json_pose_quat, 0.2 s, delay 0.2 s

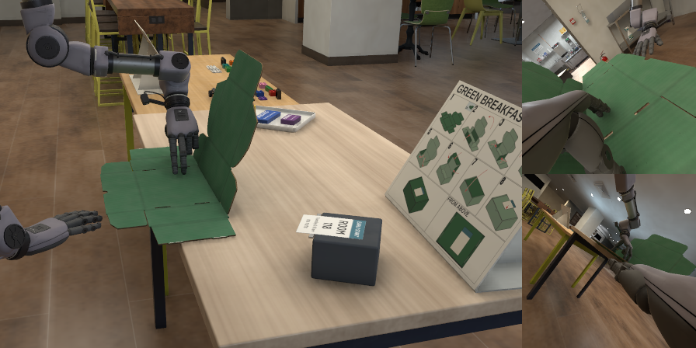R 85 -97 709, 39 34 -86, 65 55 51, 29, tips 56 104 74, 30 143 97, 5 153 102, -20 144 97, -45 123 84. L 367 143 814, 1 -3 -100, 4 100 -3, 96, tips 14 14 122, 26 -106 124, 5 -108 125, -11 -40 66, -27 -37 60. Base. Camera 157 -1343 1345, 26 90 -35, 96 -28 1
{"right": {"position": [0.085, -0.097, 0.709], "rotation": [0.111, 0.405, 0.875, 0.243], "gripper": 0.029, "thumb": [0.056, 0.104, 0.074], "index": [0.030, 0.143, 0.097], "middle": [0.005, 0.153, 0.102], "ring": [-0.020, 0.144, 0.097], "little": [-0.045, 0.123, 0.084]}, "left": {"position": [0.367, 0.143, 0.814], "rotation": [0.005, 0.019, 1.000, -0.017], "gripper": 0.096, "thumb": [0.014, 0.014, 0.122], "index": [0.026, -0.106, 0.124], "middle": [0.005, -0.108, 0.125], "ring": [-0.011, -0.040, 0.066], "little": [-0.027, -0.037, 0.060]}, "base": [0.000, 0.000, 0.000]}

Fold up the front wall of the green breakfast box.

{"right": {"position": [0.102, -0.091, 0.709], "rotation": [0.112, 0.405, 0.874, 0.245], "thumb": [0.056, 0.104, 0.075], "little": [-0.044, 0.124, 0.084]}, "left": {"position": [0.367, 0.143, 0.805], "rotation": [0.003, 0.012, 1.000, 0.000], "gripper": 0.091, "thumb": [0.013, 0.007, 0.124], "middle": [0.005, -0.097, 0.128]}}
